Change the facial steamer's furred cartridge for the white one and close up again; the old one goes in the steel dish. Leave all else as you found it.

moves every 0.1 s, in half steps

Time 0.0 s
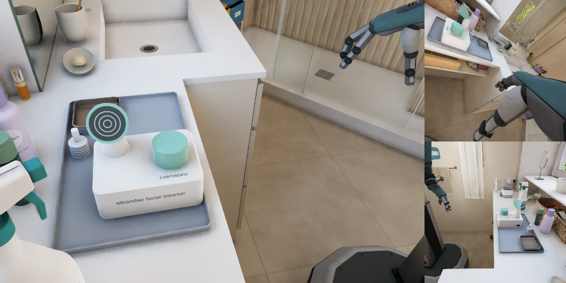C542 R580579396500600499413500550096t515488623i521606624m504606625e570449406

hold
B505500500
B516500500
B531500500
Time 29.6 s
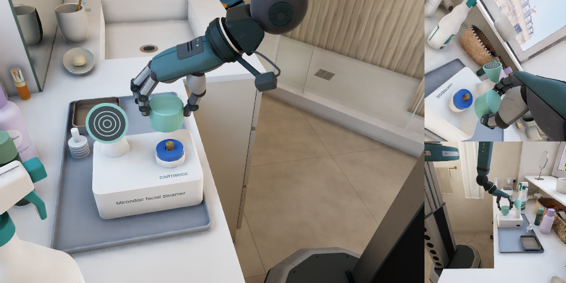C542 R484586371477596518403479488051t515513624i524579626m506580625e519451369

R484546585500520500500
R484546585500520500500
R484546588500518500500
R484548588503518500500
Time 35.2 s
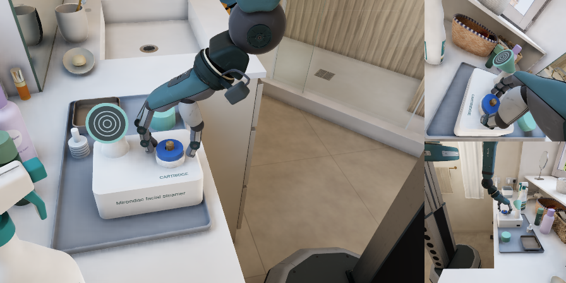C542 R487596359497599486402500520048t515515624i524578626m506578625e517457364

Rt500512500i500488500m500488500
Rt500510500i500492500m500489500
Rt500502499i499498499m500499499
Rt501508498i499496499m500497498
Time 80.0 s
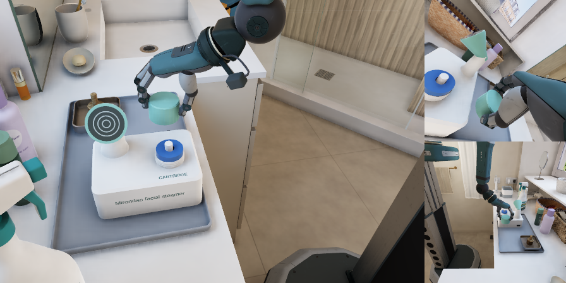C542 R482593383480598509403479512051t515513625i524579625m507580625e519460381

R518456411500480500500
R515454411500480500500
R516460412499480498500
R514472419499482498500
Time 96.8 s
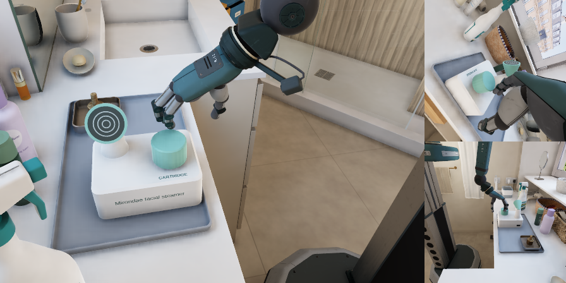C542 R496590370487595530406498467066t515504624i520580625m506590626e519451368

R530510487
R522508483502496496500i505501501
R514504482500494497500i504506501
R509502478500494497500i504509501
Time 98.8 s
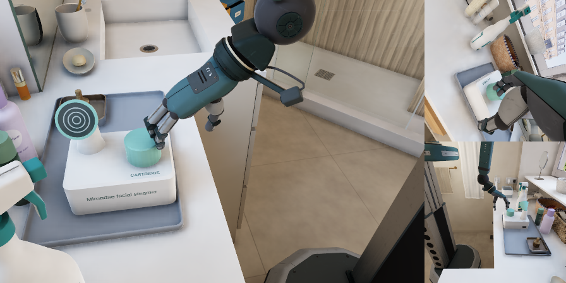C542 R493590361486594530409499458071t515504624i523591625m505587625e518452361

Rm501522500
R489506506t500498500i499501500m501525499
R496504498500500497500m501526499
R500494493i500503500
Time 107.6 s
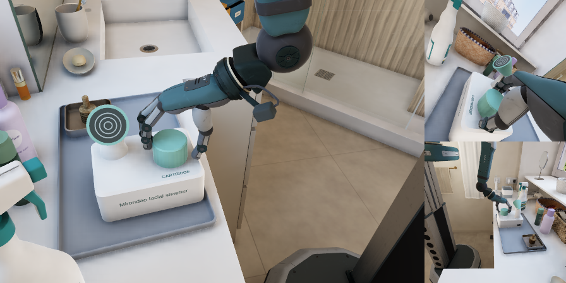C542 R488596359479598494403479508064t515507624i524586625m506587625e517464363

R498498497524478499500i500501500
R499498498523476500500
R500498497524476502500
R500500497524476502500
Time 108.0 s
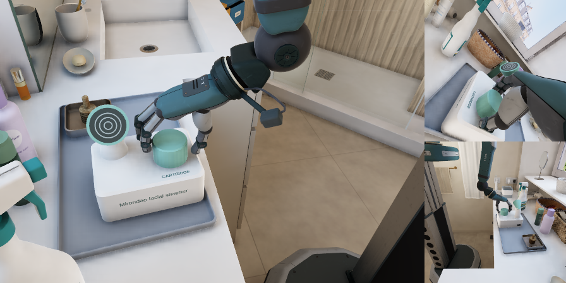C542 R487596359478597509403479487065t515507624i524587625m506587625e517462362

R500502497522478503500
R500500497524478505500
R500500497523478507500
R500500497523478507500
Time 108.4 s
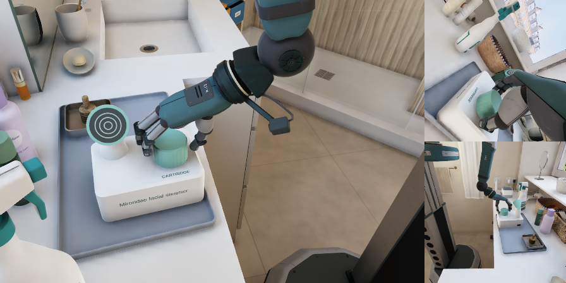C542 R487596359471593522408479467065t515507624i524587625m506587625e517463360

R500500497522480509500
R503502498519484508500
R502502499513488508500
hold
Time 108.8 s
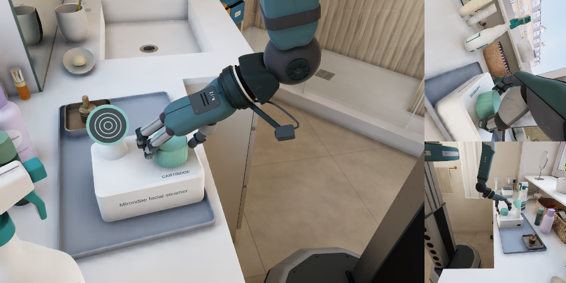C542 R487596358463588530413479454065t515507624i524587625m506587625e517466359

hold
R500500500500500500500t500506500i500494500m500494500
Rt500512500i500487500m500488500
Rt500512500i500488500m500488500
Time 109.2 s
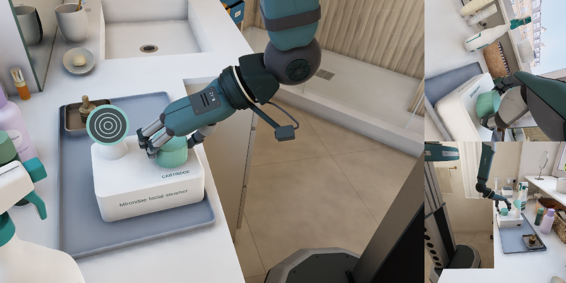C542 R487596358463588530414479454054t515512624i524579625m506581626e517466359

Rt500503500i500501500m500499499
Rt501513499i499498500m500496498
Rt501522497i499493499m500491497
R500500500499500498500t501523496i499490499m500489497
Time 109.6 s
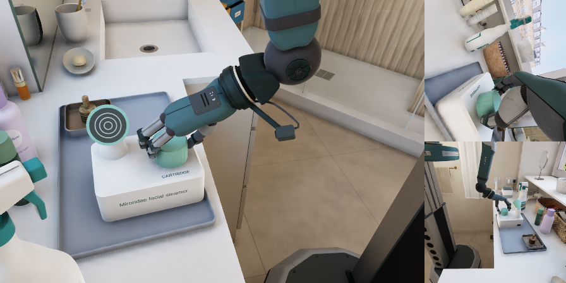C542 R487596359463588530413479454053t515514624i523580625m507582625e517466359

R498498501492506496500t501524496i499487498m500486497
R497498502485514494500
R497498502480518493500m499486497
R497498502477522493500t502524495
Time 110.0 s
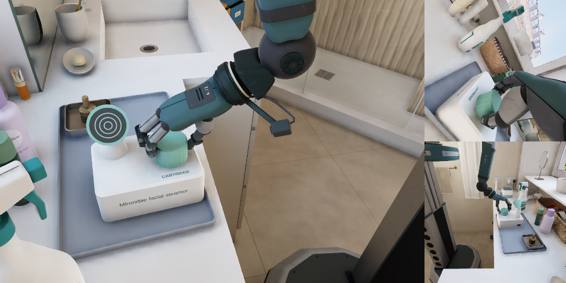C542 R487596359471593522408479466052t514514624i524579625m507581625e517464360

R498498504475522494500
R498498504475522494500
R498500504476524495500
R498500504475524497500t504524496
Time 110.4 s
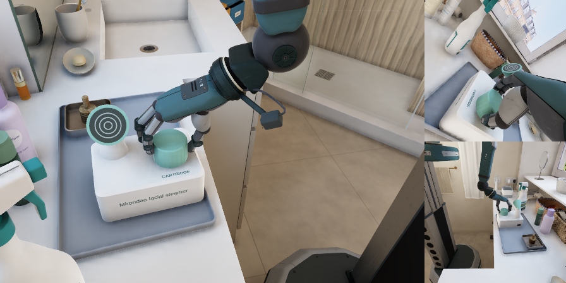C542 R487596359478597509403480487051t514514624i524579625m506580625e517462362

R500500503474524499500
R500500503476524501500
R500500503476524501500
R501500502475524504500
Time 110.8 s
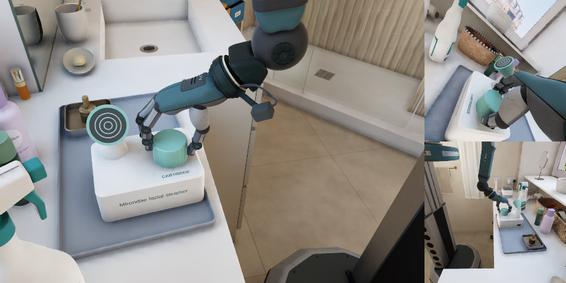C542 R487596359480598495402480508051t514514624i524580625m506580624e517462363

R502502503475524507500
R502502503475524507500
R502502503475522507500
R502502503476522508500i498487498m500489499
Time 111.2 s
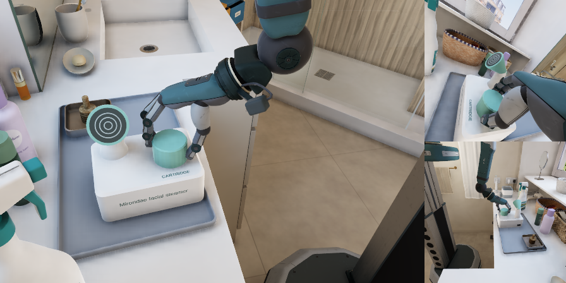C542 R487596359474595481406480529051t515514624i524580625m506579624e517465365

R502502503477520510500
R503502500482516509500
R503502500490508507500
hold
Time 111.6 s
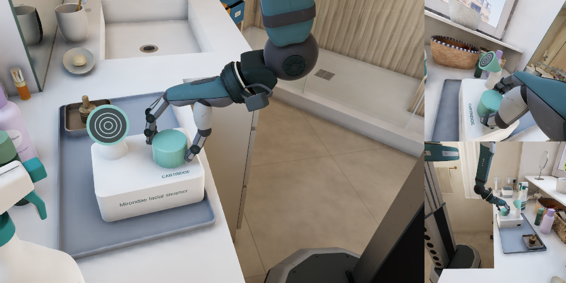C542 R487596359467591474411479540051t516514624i524580625m506579624e516468366

hold
Rt502519497i499490499m500492499
Rt500506500i500496500m500497500
Rt500499500i500501500m500501500
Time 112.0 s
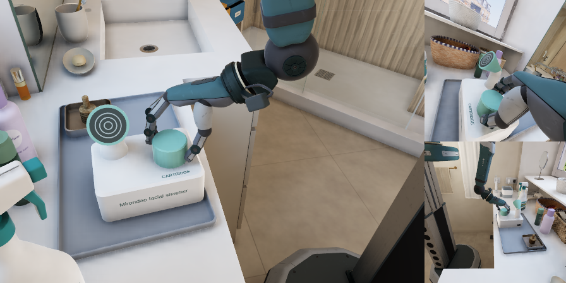C542 R487596359467591474411479540053t516513624i524581626m506580625e516468366

Rt500497500i500503500m500503500
Rt500495500i500505500m500505500
R499500498t499493500i499506500m500506501
Rt499496500i499503500
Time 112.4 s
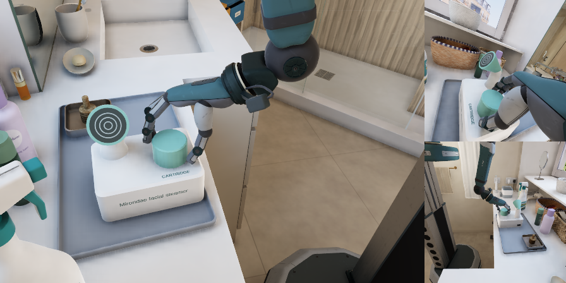C542 R487596359467591474411479540065t516507624i524587626m506586625e516469366

Rt499499500m501502500
Ri500499500
hold
R500500500502500499500
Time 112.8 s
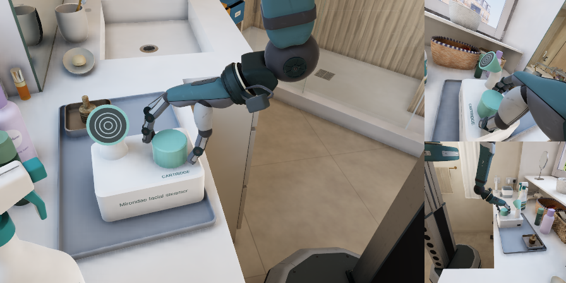C542 R487596359467591474411479540065t515507624i523587626m507587625e516469366

R500500500508494497500
R499498498515486494500
R498496497521482491500
R498498497524480492500
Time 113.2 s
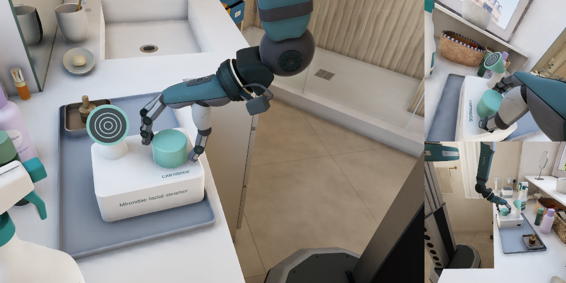C542 R487596359474595482406479527065t515507624i523587626m507587625e517466365

R498498497524478495500
R499498496524478495500
R499498496525476496500
R499498496524476499500
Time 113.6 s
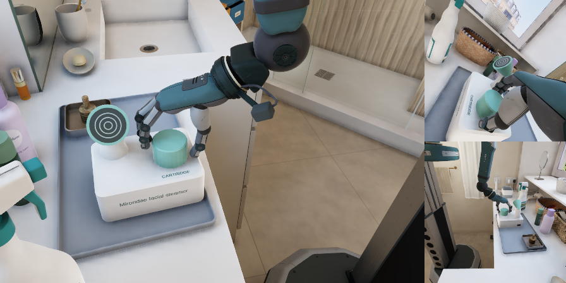C542 R487596359479598496402479506065t515507624i523587626m507587625e517463363

R500498497524478499500
R500500497523478500500
R499500496524478502500
R502500496524476502500
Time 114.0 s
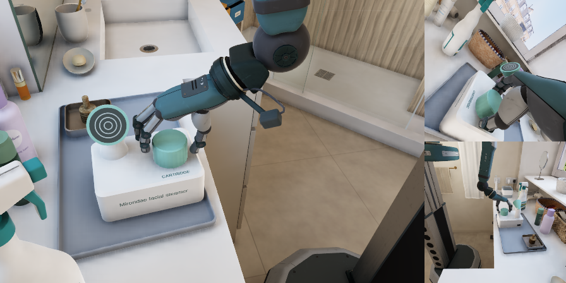C542 R487596359477597510403479485065t515507624i523587626m507587625e517462362

R502500496524478505500
R502500496522478506500
R502500496522480506500
R502500499516484505500
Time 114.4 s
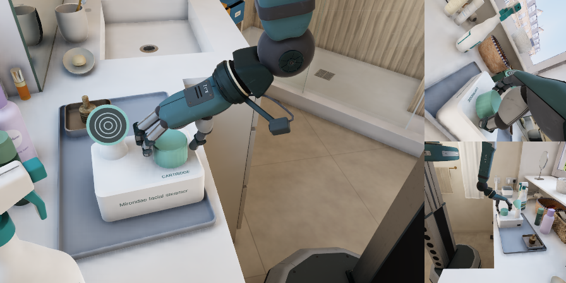C542 R487596359471593522408479466065t515507624i523587626m507587625e517464360

R502500499510492503500
hold
hold
Rt500506500i500496499m500494500
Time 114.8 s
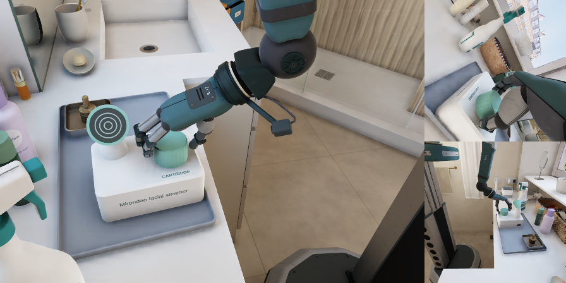C542 R487595359469592524409479463065t515507624i523587626m507587625e517464360

Rt500512500i500490499m500488500
Rt500512500i500488500m500488500
Rt500502500i500499500m500499500
Rt501511499i500497500m499496499
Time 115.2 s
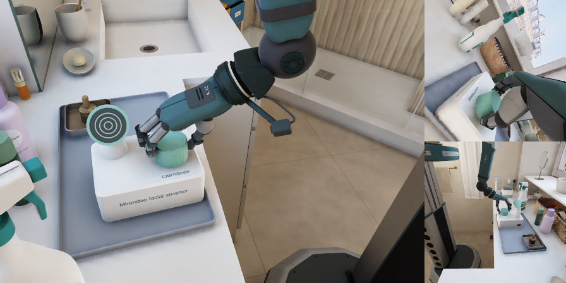C542 R487595358470592524409479464054t515512625i524581625m507582626e517464360

Rt501521497i499493499m499491497
Rt501523496i499490499m500489497
R498500501492508499500t502524496i499487499m500486497
R497498502484514495500m500485497
